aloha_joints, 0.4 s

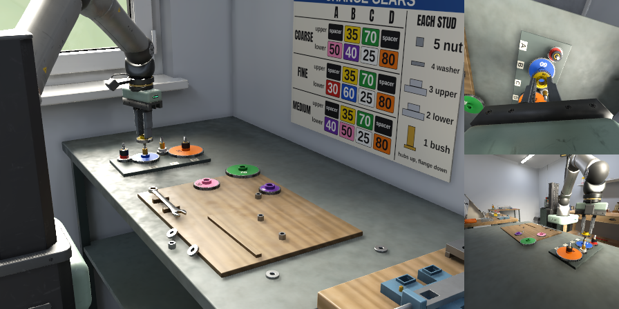R joints 41 46 -2 76 2 58 28, 504 -420 92, 0 0 -100, 95 33 0, 22. Torso joints 512. Base. Camera -875 54 506, 84 -45 -32, -48 -88 -1
[0.719, 0.812, -0.029, 1.326, 0.027, 1.005, 0.486, 0.20, 0.512, 0.000, 0.000, 0.000]

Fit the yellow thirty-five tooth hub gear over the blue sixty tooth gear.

[0.719, 0.825, -0.029, 1.328, 0.028, 0.989, 0.485, 0.00, 0.512, 0.000, 0.000, 0.000]
